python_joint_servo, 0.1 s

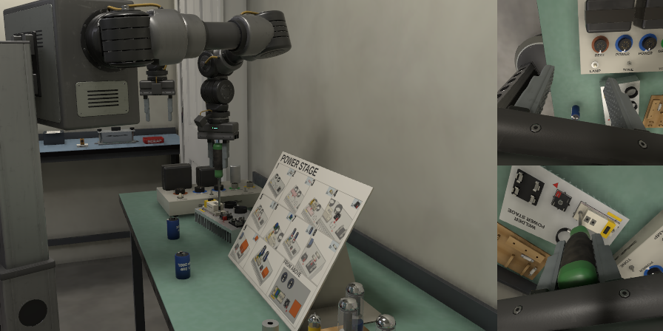R joints 94 3 -107 100 -73 1 155, 457 -28 199, 0 0 -100, -52 85 0, 29. L joints 117 40 -117 126 -71 12 48, 438 271 312, 0 0 -100, 82 -57 0, 60. Torso joints 900. Base. Camera -441 -1248 490, 63 76 -19, 77 -64 -1
right.servo_j([1.638, 0.059, -1.866, 1.752, -1.269, 0.013, 2.708])
right.gripper.move(0.029)
left.servo_j([2.050, 0.693, -2.048, 2.198, -1.232, 0.201, 0.843])
left.gripper.move(0.060)
torso.move(0.900)
base.move(0.000, 0.000, 0.000)

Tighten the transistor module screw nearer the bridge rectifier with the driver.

right.servo_j([1.645, 0.057, -1.880, 1.753, -1.253, 0.018, 2.632])
right.gripper.move(0.000)
left.servo_j([2.045, 0.692, -2.050, 2.195, -1.231, 0.197, 0.841])
torso.move(0.902)
